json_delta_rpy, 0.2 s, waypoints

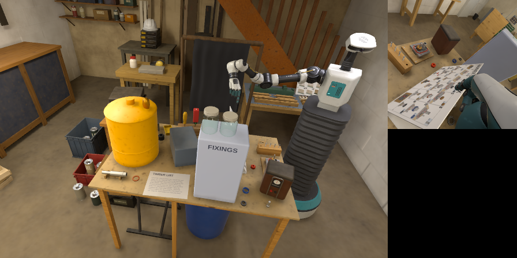R 445 -582 345, 0 0 -100, 72 70 0, 72, tips 15 -12 123, 15 106 124, 6 43 74, -10 40 66, -21 39 59. Base. Camera 1789 -53 1038, -69 -44 -57, -57 82 5

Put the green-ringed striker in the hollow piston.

{"arm": {"position": {"x": 1.1, "y": -1.6, "z": 0.0}, "thumb": {"thumb_x": 0.0, "thumb_y": -0.1, "thumb_z": 0.0}, "index": {"index_x": 0.3, "index_y": 0.1, "index_z": -0.1}, "middle": {"middle_x": -0.1, "middle_y": 0.0, "middle_z": 0.4}, "ring": {"ring_x": -0.1, "ring_y": 0.3, "ring_z": -0.1}, "little": {"little_x": 0.3, "little_y": 0.0, "little_z": 0.0}}, "base": {"forward": -16.8, "left": -42.3, "turn_left": 2.9}}
